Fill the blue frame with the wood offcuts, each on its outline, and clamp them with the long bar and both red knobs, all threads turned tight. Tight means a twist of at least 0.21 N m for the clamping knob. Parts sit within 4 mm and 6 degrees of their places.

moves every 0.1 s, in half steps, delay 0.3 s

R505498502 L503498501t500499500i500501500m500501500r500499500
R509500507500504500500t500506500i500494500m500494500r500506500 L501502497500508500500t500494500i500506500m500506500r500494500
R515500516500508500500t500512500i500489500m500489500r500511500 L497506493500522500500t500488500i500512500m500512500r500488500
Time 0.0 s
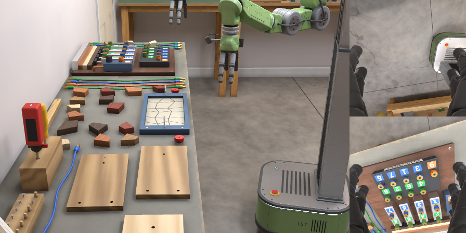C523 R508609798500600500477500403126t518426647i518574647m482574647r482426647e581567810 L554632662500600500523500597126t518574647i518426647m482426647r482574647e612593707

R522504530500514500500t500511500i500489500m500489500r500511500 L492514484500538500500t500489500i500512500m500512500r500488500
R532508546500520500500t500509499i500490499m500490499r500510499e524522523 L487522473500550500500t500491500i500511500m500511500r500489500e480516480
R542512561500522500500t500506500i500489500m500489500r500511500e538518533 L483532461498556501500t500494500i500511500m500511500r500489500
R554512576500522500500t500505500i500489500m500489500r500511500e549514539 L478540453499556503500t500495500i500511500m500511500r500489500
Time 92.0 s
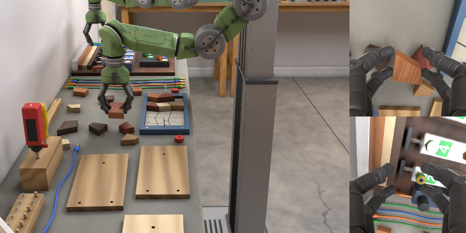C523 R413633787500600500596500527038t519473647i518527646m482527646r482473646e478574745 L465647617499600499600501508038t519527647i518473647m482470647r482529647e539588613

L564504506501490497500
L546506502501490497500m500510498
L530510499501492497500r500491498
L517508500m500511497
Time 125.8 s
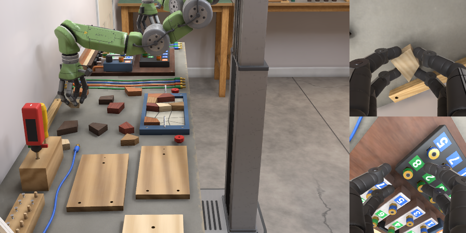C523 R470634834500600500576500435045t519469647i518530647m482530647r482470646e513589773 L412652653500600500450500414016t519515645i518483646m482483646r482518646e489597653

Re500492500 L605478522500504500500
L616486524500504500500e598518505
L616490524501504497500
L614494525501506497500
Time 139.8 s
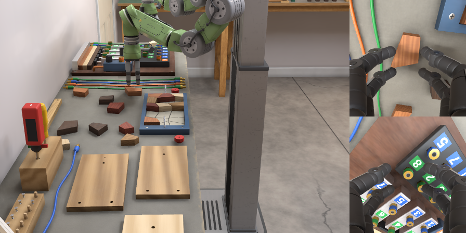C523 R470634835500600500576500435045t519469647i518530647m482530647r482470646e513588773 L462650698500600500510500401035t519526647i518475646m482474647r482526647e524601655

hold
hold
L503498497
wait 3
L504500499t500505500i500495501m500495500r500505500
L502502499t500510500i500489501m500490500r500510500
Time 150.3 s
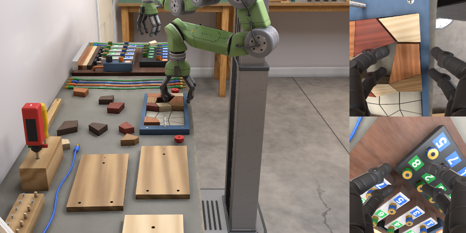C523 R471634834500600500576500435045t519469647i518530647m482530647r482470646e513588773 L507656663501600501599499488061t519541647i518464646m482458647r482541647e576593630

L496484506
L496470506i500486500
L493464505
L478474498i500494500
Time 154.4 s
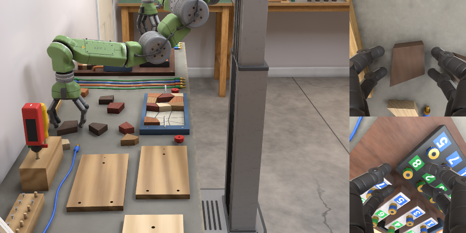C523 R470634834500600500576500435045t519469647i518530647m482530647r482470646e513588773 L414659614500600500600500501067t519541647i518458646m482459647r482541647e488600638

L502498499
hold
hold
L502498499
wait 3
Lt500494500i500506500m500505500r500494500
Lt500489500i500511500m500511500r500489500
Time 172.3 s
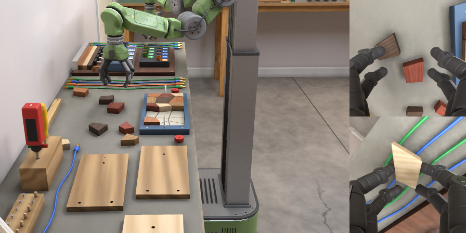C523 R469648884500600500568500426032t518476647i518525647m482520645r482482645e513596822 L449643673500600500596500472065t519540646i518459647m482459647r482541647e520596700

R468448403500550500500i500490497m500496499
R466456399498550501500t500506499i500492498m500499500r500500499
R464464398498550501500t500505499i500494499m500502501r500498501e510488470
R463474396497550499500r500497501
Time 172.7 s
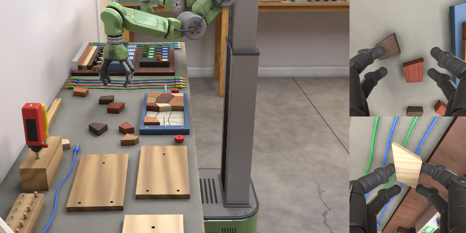C523 R462636864500600502536501407032t518476647i518524647m482519645r482482645e515594814 L449643673500600500596500472065t519540646i518459647m482459647r482541647e520596700

R462482395497550499500t500504498i500495498m500502500r500497501
R464490394498550501500t500503499i499496499r500497501
R463492392498550501500i499496499m500502500
R465494391498550501500t500505499i499493499m500498500r500501500
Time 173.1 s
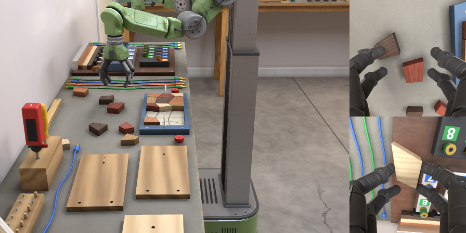C523 R453631842501600501500501400033t518476647i518525647m482521646r482479646e517593808 L449643673500600500596500472065t519540646i518459647m482459647r482541647e520595700

R467494391498550501500t500508498i499489497m500495498r500505498
R473494390498550501500i499489497m500494498r500506498
R484492391496548501500i499490497m500496499r500504499
R517492397496548501500t500506498i499492497m500499500r500500501
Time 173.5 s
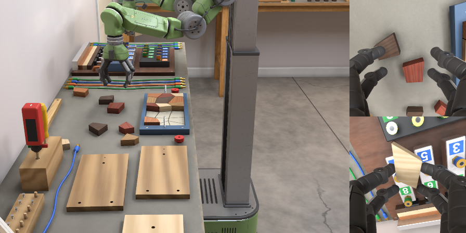C523 R445629819501600501463502407032t518477647i518525647m482519645r482481645e516595805 L449643673500600500596500472065t519540646i518459647m482459647r482541647e520595700

R549492409498550501500i499493498m500501501r500498501
R581492431498550501500t500505499i499494499m500502501r500497501
R599492452498550501500i499494499r500497501
R602494464497550499500i499494499
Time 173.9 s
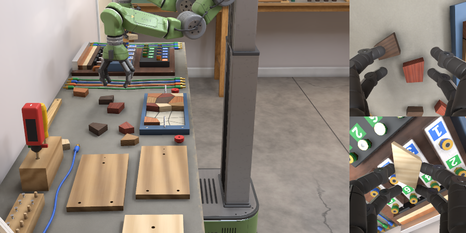C523 R451628798500600501432501427032t518476647i518525647m482520646r482482645e520593802 L449644673500600500596500472065t519540646i518459647m482459647r482541647e520595700

R596496470499550498500t500504499i499494499r500498500
R579498476499550498500i499495499r500498500
R561498481499548498500t500503499i499495499m500501500
R542500486499538498500i499495499
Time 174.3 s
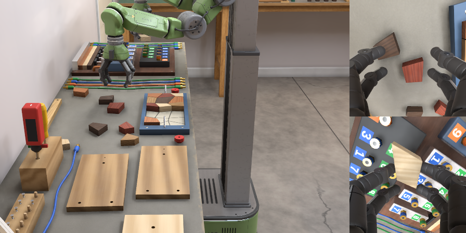C523 R469626791499600501412500452033t518477647i518525647m482521646r482480646e539592805 L449643673500600500596500472065t519540646i518459647m482459647r482541647e520595700

R527500492499526498500i499495499r500499500
R514500497t500504499i499494499m500499500r500501500
Rt500505498i499492498m500497499r500503499
Rt500506498i499491497
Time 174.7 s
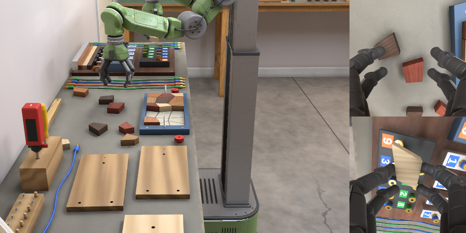C523 R479626788500600501402500479033t518476647i518525647m482521646r482478646e547591809 L449643673500600500596500472065t519540646i518459647m482459647r482541647e520595700

Ri499492497
Ri499491498r500502500
Rt500508498i499490497m500496499r500503499
Ri499489497r500503499
Ri499489497
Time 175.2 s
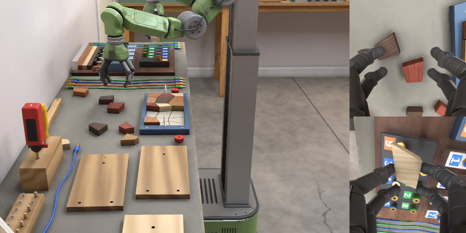C523 R479626788500600501402500480032t518476647i518525647m482520646r482481645e547591809 L449643673500600500596500472065t519540646i518459647m482459647r482541647e520595700

Ri499490498m500498499
Rt500507498i499491498m500499500r500499501
Ri498492498m500501500r500498501
Rt500506498i498493498
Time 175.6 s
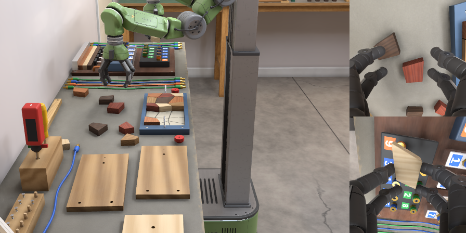C523 R479626788500600501402501480032t518476647i518524647m482518645r482484644e547591809 L449643673500600500596500472065t519540646i518459647m482459647r482541647e520595700

Rt500505499i498493499r500498501 B500501500
Ri498494499 B500505500
Rt500506499i498492498r500499500 B500511500
R501500497500502500500i498493498m500499500 B500518500
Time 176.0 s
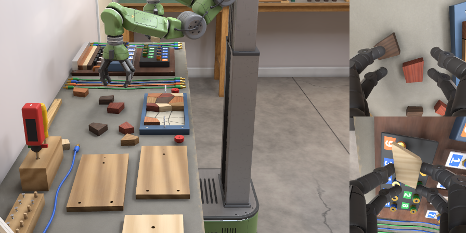C523 R479626788500600500402501480032t518476647i518525647m482520646r482482645e547591809 L449643673500600500596500472065t519540646i518459647m482459647r482541647e520595700

Rt500505499i498494498m500500501r500498500 B500524500
Rt500504499i498495499m500501501 B500529500
Ri499495499r500497501 B500534500
Rt500503499i499495499m500501500 B500539500
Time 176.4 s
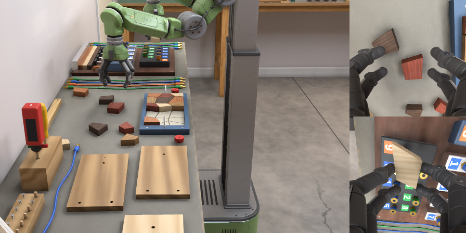C523 R479626781501600500402500481032t518477647i518525647m482520646r482481645e547591802 L449643667500600500596500472065t519540646i518459647m482459647r482541647e520595693

Ri499496499m500502500 B500544500
Ri499496499r500499500 B499548500
Ri499496499 B499552500
Rt500504499i499494499m500499500r500501500 B500555500
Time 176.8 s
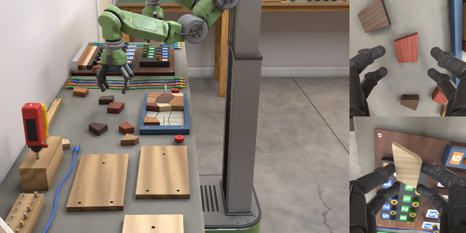C523 R479626764501600500402501481033t518476647i518525647m482521646r482478646e548591785 L449643650500600500596500472065t519540646i518459647m482459647r482541647e520595677

Rt500505499i499492498m500497499r500503499 B500559500
Rt500506499i499491498m500496499r500504499 B500561501
Rt500506498i499492498r500502499 B499563501
Rt500505499i499493499m500499500 B500565500
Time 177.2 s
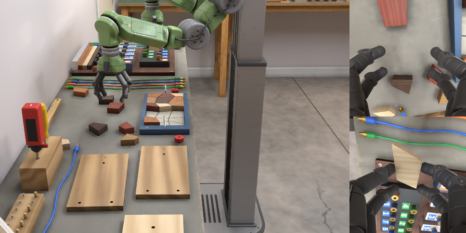C523 R480626744500600500402500481033t518476647i518525647m482522646r482478646e548591761 L450643629500600500596500472065t519540646i518459647m482459647r482541647e520595653

Ri499494498m500501500r500498500 B500565500
Rt500504499i499495499 B500566500
Rt500503499i499495499m500502500r500497501 B499565500
Ri499495499 B499565500
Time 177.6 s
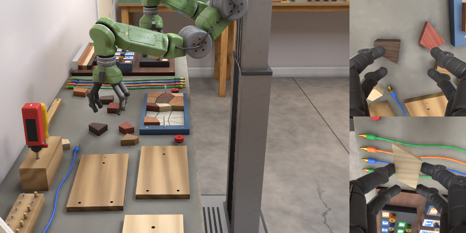C523 R480626716500600500402501481032t518477647i518525647m482520646r482481645e548591733 L450643601500600500596500472065t519540646i518459647m482459647r482541647e521595625

Ri499496499 B500563500
Ri499495499 B500563500
Rt500504499i499494499m500499500r500501500 B500560500
Rt500505498i499493498m500498499r500502499 B500556500
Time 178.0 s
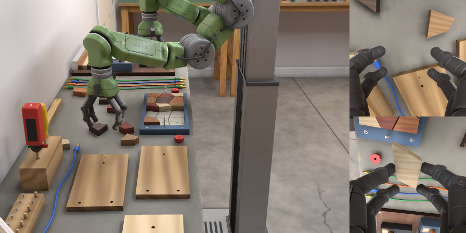C523 R481626687501600500402501481033t518476647i518525647m482522646r482478646e549591705 L451643572500600500596500472065t519540646i518459647m482459647r482541647e521595597

Ri499493498 B500553500
Ri499493498m500499500 B499550500
Rt500506498i499490497m500497499r500503499 B499546500
Rt500508498i499489497m500495499r500504499 B500540501
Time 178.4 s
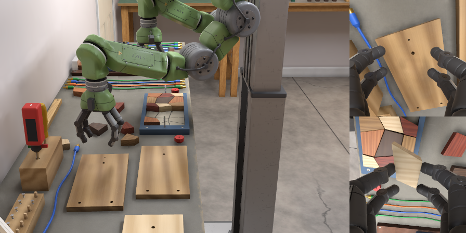C523 R481626658500600501402501481032t518477647i518525647m482520645r482479645e549591680 L451644544500600500596500472065t519540646i518459647m482459647r482541647e522595572

Ri499489497r500504499 B500536501
Ri499489497 B500531500
Ri499489497m500498500 B500525499
Rt500508498i499490497m500499500 B500519500
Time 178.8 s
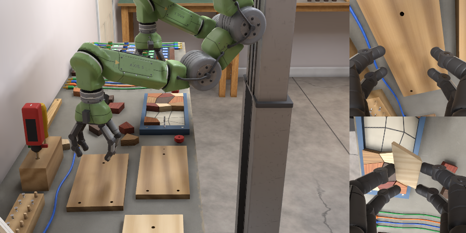C523 R481626640500600501402501481032t518476647i518524647m482518645r482483644e549591662 L452643525500600500596500472065t519540646i518459647m482459647r482541647e522595553

Rt500507498i499491498r500499501 B500514500
Ri499492498m499500500r500498501 B500508500
Rt500506498i498493498m500501500r500497501
Rt500505499i498494499
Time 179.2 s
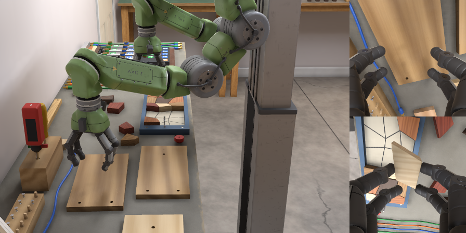C523 R481626631501600501402501481032t519476647i518524647m482518645r482484644e550591653 L452644516500600500596500472065t519540646i518459647m482459647r482541647e522595544

Ri498494499
Rt500506499i498492498m500498500r500501500
Ri498492498r500501500
Ri498493498m500499500r500499500
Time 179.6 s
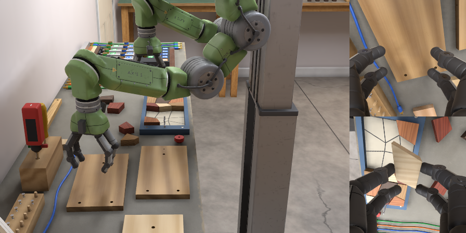C523 R481626631500600500402501481033t519476647i518525647m482520645r482481645e550591652 L452643516500600500596500472065t519540646i518459647m482459647r482541647e522595544

Rt500505499i498494499m500501500
Rt500504499i498495499m500502500r500497501
Ri499495499
Rt500503499i499495499m500502500r500498501
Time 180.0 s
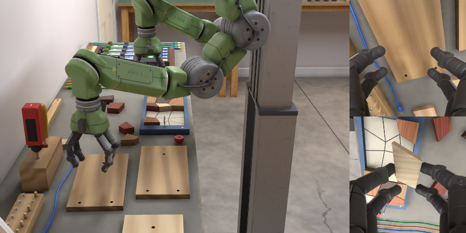C523 R481626631500600500402501481032t519476647i518525647m482519646r482481645e550591652 L452643516500600500596500472065t519540646i518459647m482459647r482541647e522595544

R503502501i499496499r500498500
R502512499i499496499
R500526500i499495499
R501542502t500505498i499492498m500497499r500503499e507524502
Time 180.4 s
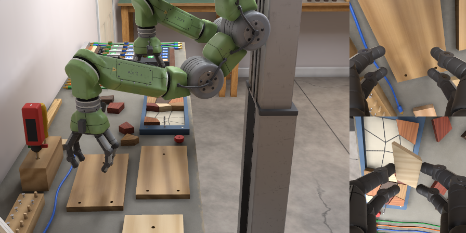C523 R481626631501600500402501481033t519476647i518525647m482522646r482479646e550591652 L452643516500600500596500472065t519540646i518459647m482459647r482541647e522595544

R503554501t500507498i499489497m500495499r500505499
R504564500t500508498i499488497m500494499r500506499
R502562499i499489497
R502554499t500507498i499491497m500498499r500501499
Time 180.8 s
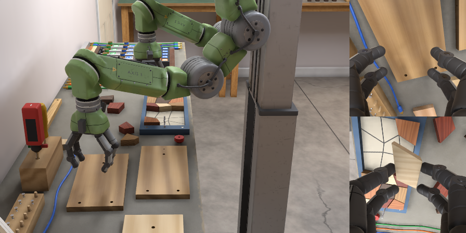C523 R481633631501600500402501481032t519477647i518525647m482521645r482479646e551597652 L452643516500600500596500472065t519540646i518459647m482459647r482541647e522596544

R502540499t500506498i499493498m500501500r500498500
R503526501t500505499i499494499m500502501r500496501
R503516501498500501500i499495499m500502501
Ri499494499
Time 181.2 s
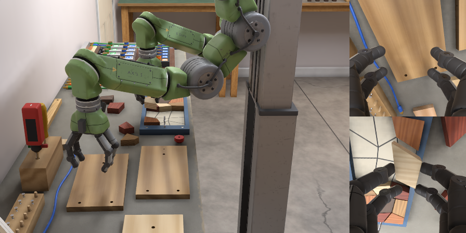C523 R482646631501600500402501481032t519476647i518524647m482518645r482483645e552603653 L452643516500600500596500472065t519540646i518459647m482459647r482541647e522595544

Rt500504499i499494499
Ri499495499m500501500r500498500
Rt500503499i499495499
R503500501i499496499m500502500
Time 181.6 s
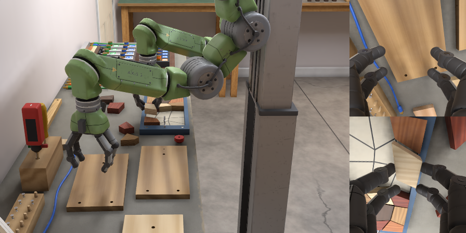C523 R482649631500600500402500481033t519477647i518525647m482520646r482480646e553604653 L452643516500600500596500472065t519540646i518459647m482459647r482541647e522595544

R503506501503500501500i499496499
R503512501504500500500t500505499i499493498m500499500r500501500
R503514501t500506498i499490497m500495499r500504499
R502514499t500507498i499489497m500494499r500505499
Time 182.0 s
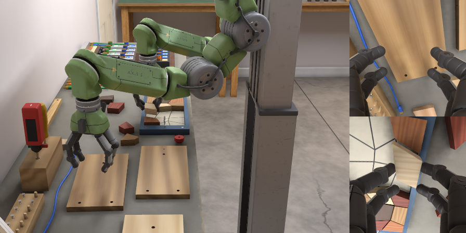C523 R482649631500600500402500481033t519476647i518525647m482522646r482478646e553604653 L452643516500600500596500472065t519540646i518459647m482459647r482541647e522595544

R501514497i499491497m500497499r500503499
R501512497t500506498i499492498m500500499r500501500
R504512499t500505499i499494499m500502500r500498501
R503510501501500502500t500504499i499494499r500497501
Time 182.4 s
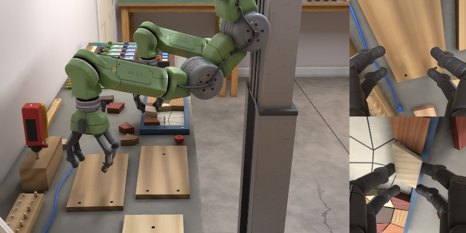C523 R482653631500600502402501481032t519477647i518525647m482519646r482482645e553605654 L452643516500600500596500472065t519540646i518459647m482459647r482541647e522595544

R501506502502500506500i499494499
R500504500503500507500i499494498
R502508499i499494498
R502510499t500505499i499493498m500499500
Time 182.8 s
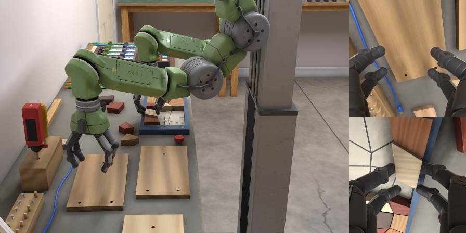C523 R482655631499600502402500481033t519476647i518525647m482520645r482480646e554605655 L452643516500600500596500472065t519540646i518459647m482459647r482541647e522595544

Ri499492499m500498500r500502500
Rt500506498i499492498
Ri499492498
Rt500505499i499494499m500501500r500499500
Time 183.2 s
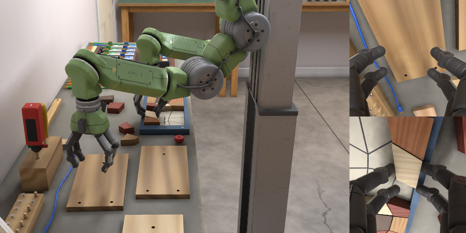C523 R482656630497600503402497481032t519476647i518525647m482520645r482480646e555605656 L452643516500600500596500472065t519540646i518459647m482459647r482541647e522595544

Rt500503499i499496499m500501500r500499500
Rt500501500i500499500m500499500
Rt500499500i500501500m500501500
Rt500499500i500502500r500499500
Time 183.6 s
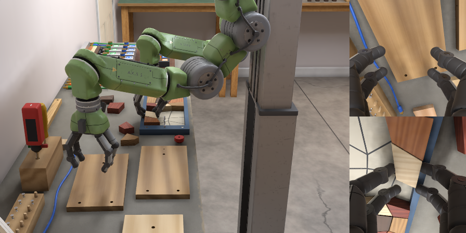C523 R482656630497600503402497481032t519476647i518525647m482520646r482481646e555605656 L452643516500600500596500472065t519540646i518459647m482459647r482541647e522595544

Rt500498500i500503500m500503500r500497500
Rt500498500i500503500m500503500r500496500
Rt500494499i500508500m500509500r500491500
Ri500509500m500508501r500492501
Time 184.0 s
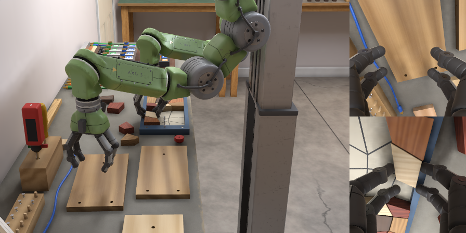C523 R482656630497600503402497481036t519474647i518526647m482521646r482479646e555605656 L452643516500600500596500472065t519540646i518459647m482459647r482541647e522595544

Ri500508500m500507501r500493501
Rt500499500i500504500
R501496502i500499500
R501490502i500496500m500501500
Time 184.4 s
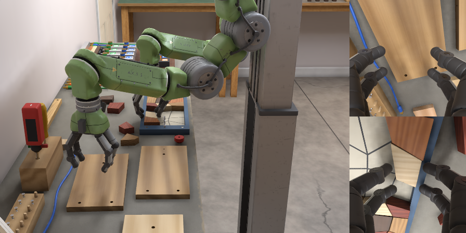C523 R482657630497600503402497481048t519469647i518533647m482528646r482472646e555605656 L452643516500600500596500472065t519540646i518459647m482459647r482541647e522595544

R502480499
R502466499
R500464494500496500500
R495480476500482500500
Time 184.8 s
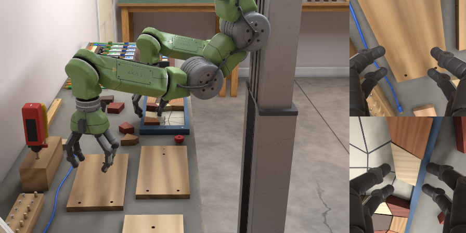C523 R482654630497600503402497481048t519468647i518532647m482531647r482469647e555605656 L452643516500600500596500472065t519540646i518459647m482459647r482541647e522595544

R490496452501464497500
R484500425501450497500
R482500406499442498500
R479500399499438498500
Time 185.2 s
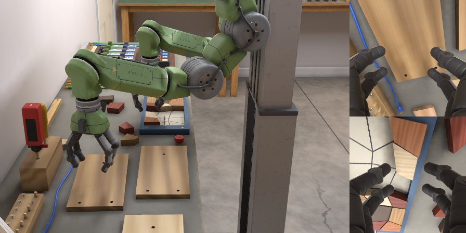C523 R481650627496600503404497472047t519468647i518531647m482531647r482469647e550605656 L452643516500600500596500472065t519540646i518459647m482459647r482541647e522595544

R479500401499438496500
R481500405499438496500
R483500417497438497500e449492457
R487498432497438497500
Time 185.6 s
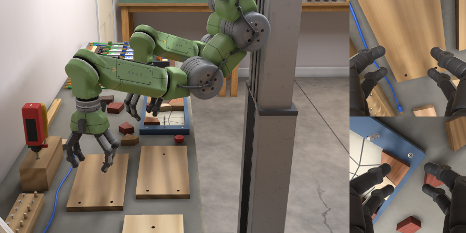C523 R476650604497600503429500430047t519468647i518531647m482531647r482469647e535606651 L451643516500600500596500472065t519540646i518459647m482459647r482541647e522595544

R492498450497444497500
R494500468497458499500
R495498482497474499500
R500498494498488501500
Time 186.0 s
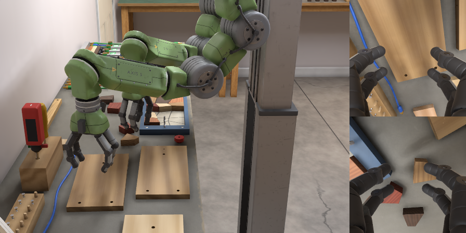C523 R473650590499600501462501407047t519468647i518531647m482531647r482469647e526605642 L452644516500600500596500472065t519540646i518459647m482459647r482541647e522595544

hold
hold
hold
R501512502t500498500i500502500m500502500r500498500
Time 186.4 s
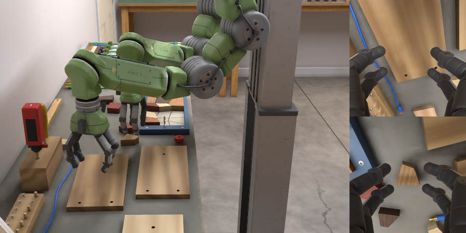C523 R472650586499600500479500402047t519468647i518531647m482531647r482469647e524604641 L451643516500600500596500472065t519540646i518459647m482459647r482541647e522595544

R501528502
R501536502499502498500m500502500r500498500
R501536502
R501530502
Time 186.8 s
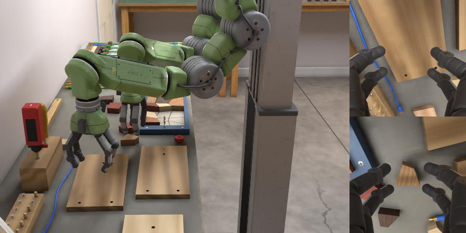C523 R472652586499600500478500402048t519468647i518532647m482531647r482469647e525605641 L452643516500600500596500472065t519540646i518459647m482459647r482541647e522595544

R503520503
R503508501
R503502501
R503500501
